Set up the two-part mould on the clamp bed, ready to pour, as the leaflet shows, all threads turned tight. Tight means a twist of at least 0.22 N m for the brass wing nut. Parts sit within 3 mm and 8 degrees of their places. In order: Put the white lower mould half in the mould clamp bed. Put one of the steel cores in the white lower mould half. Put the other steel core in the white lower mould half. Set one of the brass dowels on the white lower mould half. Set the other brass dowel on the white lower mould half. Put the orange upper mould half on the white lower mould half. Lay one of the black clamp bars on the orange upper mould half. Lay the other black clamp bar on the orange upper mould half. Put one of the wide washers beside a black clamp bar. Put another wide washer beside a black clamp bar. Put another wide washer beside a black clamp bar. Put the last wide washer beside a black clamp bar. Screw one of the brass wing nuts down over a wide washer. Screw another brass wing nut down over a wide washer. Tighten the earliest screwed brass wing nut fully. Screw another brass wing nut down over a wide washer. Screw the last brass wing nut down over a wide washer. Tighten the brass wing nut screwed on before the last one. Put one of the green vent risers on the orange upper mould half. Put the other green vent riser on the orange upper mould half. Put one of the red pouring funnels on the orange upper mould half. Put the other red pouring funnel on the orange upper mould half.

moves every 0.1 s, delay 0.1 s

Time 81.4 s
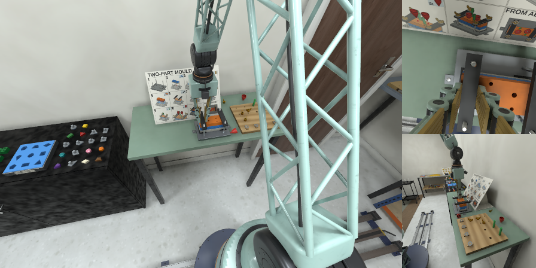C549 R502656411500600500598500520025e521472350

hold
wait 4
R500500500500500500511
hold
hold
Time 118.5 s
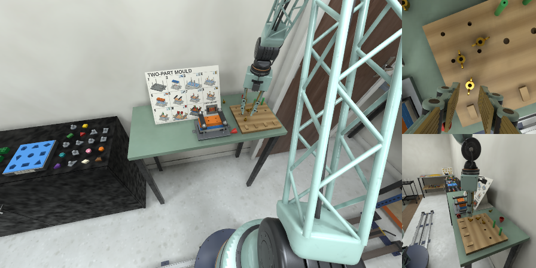C549 R569659428499600499595501470034e562478361

R499507500501502499500
hold
hold
R500507499
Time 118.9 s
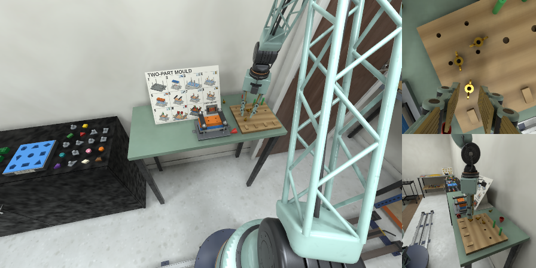C549 R569662428500600500595500468034e562480363

R500515500
R500522500
R500522500
R500515500
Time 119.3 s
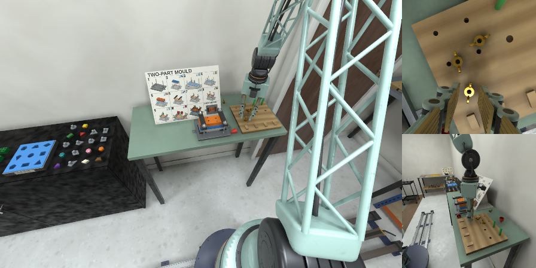C549 R569669428500600499595500468034e562483366

R500506500
R500501500
R500500500500500500475
hold
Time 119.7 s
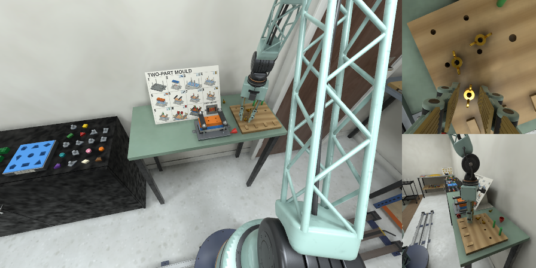C549 R569672428500600500595500468034e562485369

hold
hold
hold
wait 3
R500492500
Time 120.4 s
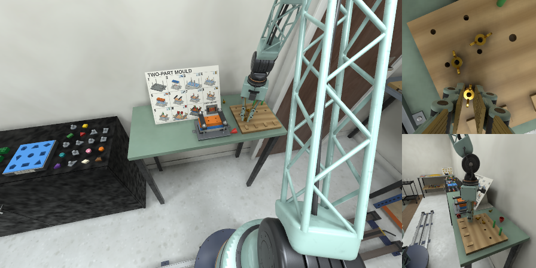C549 R569672428500600499595500468017e562485369

R499482499
R496468497
R491460496
R482458491
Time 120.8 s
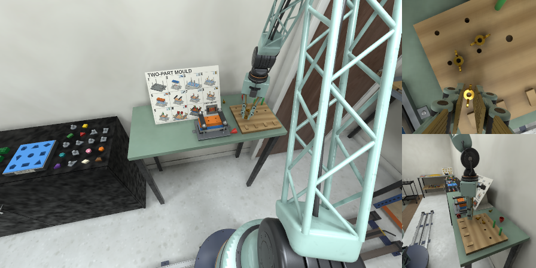C549 R568664428500600500595500468017e561480364

R473464488
R464472484
R459479481
R454487479
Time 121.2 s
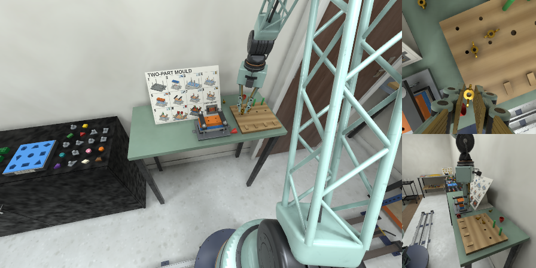C549 R557648423501600501595500468017e554469351

R452492478499499501500
R451496477
R451499476
R450501477
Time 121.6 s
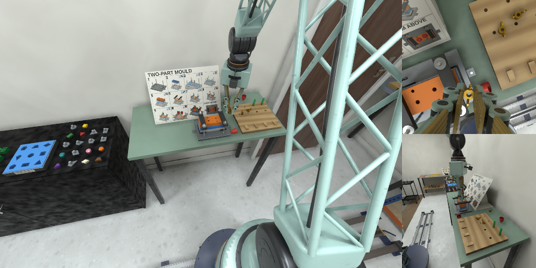C549 R537644413502600501595499468017e542464343

R450501477
R451501477
R454502478
R465504483
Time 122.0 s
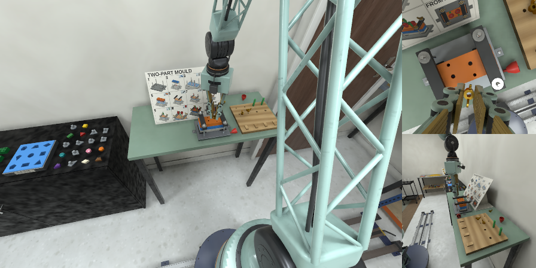C549 R516644403502600501595498468017e530462338

R478505490
R490508495
R497509498
R500507500
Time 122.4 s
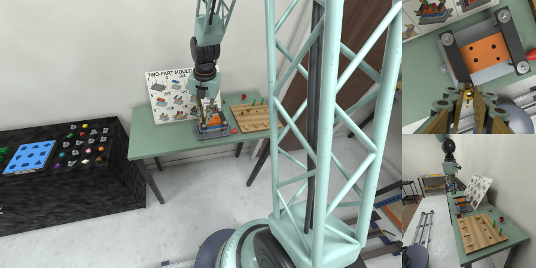C549 R505646398501600500595499469017e524462336

hold
hold
hold
hold
hold
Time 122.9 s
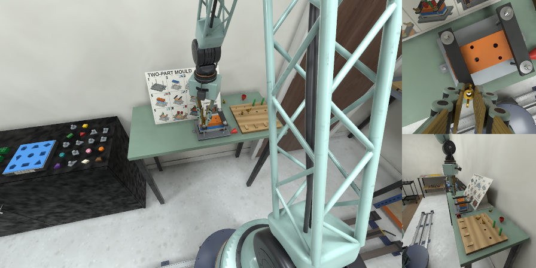C549 R505647398500600500595500468017e524463338

R499501501
R499503501
R500504500
R500505500
R500505500
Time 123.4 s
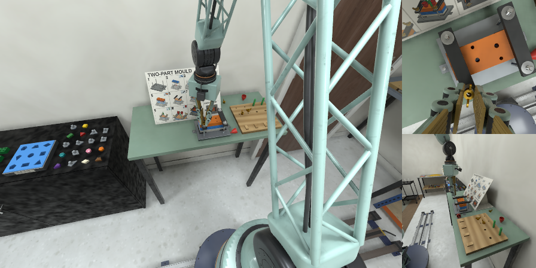C549 R505649398500600500595500468017e523464339

R500506500
R500506500
R500505500
R500500500
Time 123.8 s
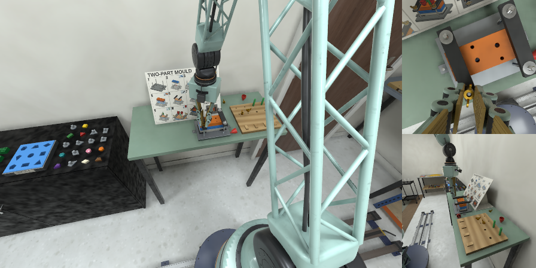C549 R505651398500600500595500468017e523465340

hold
hold
hold
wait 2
R499500500500517500500
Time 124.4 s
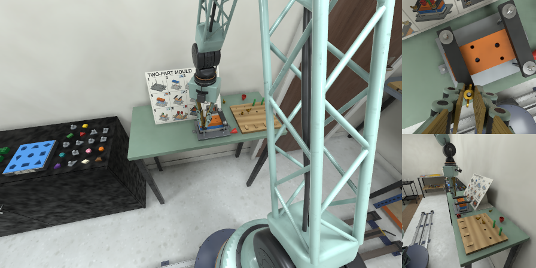C549 R505651398500600500595500468017e523465340

R499500500500535500500
R499500500500541500500
R500500500500538500510
R500500500500524500509
